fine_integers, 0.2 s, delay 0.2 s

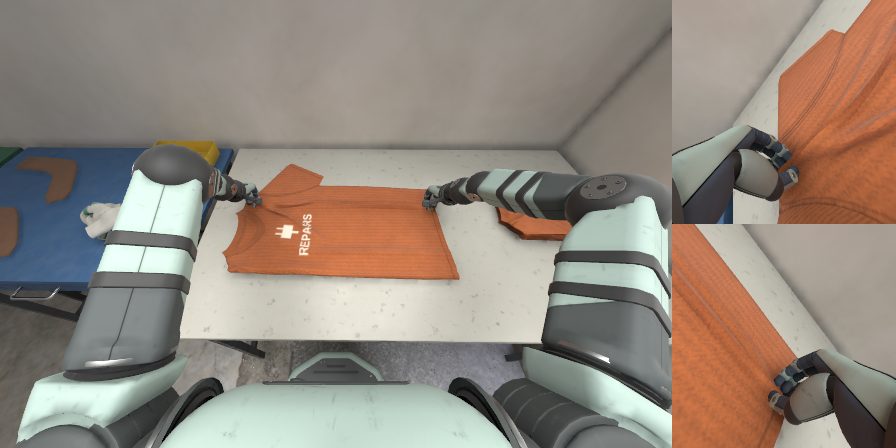R 634 -321 13, 0 1 -100, 100 -2 0, 8, tips 14 33 101, 18 54 104, 4 55 104, -10 55 103. L 646 286 12, 0 1 -100, -100 2 0, 8, tips 14 -34 101, 17 -53 104, 4 -56 104, -11 -55 103. Base. Head 0 54. Camera 128 -1 609, 59 0 -81, 0 -100 0
63366,-32140,1259,-22379,-22009,-78,850,1403,3318,10143,1774,5353,10420,370,5502,10378,-1019,5463,10255,64601,28556,1225,-22014,22366,122,793,1379,-3412,10074,1701,-5320,10389,362,-5609,10382,-1098,-5521,10252,0,0,0,-6,9415

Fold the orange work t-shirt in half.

62885,-32095,1085,-22361,-21998,-24,2448,1278,2023,10481,1773,5704,10545,369,5730,10521,-1021,5730,10255,64015,28615,1001,-22035,22395,202,2425,1250,-2033,10457,1817,-5677,10533,361,-5696,10525,-1100,-5776,10254,-6,1,0,-2,9415
